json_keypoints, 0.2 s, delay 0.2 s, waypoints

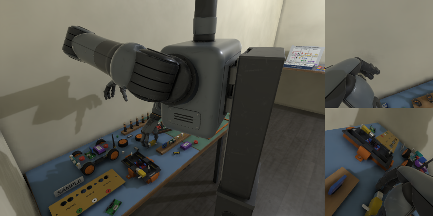R 378 -145 23, -1 0 -100, 21 98 -1, 58, tips 17 10 124, 27 84 125, 6 84 124, -13 40 66. L 587 -142 266, 0 0 -100, -100 0 0, 96, tips 17 13 122, 29 -106 123, 6 -107 125, -18 -107 121. Base. Camera -131 533 632, 48 -77 -42, -86 -51 -4
{"right": {"points": [378.3, -144.5, 143.1, 369.4, -183.2, 23.3, 385.8, -107.1, 22.9], "thumb": [16.9, 9.8, 123.6], "index": [26.9, 84.1, 124.9], "middle": [5.6, 84.1, 124.4], "ring": [-13.1, 40.0, 66.1]}, "left": {"points": [587.1, -141.8, 386.4, 529.0, -141.8, 266.4, 645.0, -141.7, 266.3], "thumb": [16.9, 12.6, 122.0], "index": [29.1, -106.0, 123.5], "middle": [5.6, -106.9, 124.6], "ring": [-18.0, -107.0, 121.0]}, "base": [0.0, 0.0, 0.000]}

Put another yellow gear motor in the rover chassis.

{"right": {"points": [377.3, -145.3, 143.7, 371.2, -174.8, 23.6, 383.7, -115.4, 23.8], "thumb": [18.8, 35.1, 120.4], "index": [25.9, 70.8, 123.9], "middle": [5.6, 69.2, 122.3], "ring": [-13.1, 40.0, 61.9]}, "left": {"points": [586.4, -141.4, 386.9, 528.3, -141.4, 266.9, 644.3, -141.3, 266.9]}, "base": [0.1, 0.0, 0.001]}
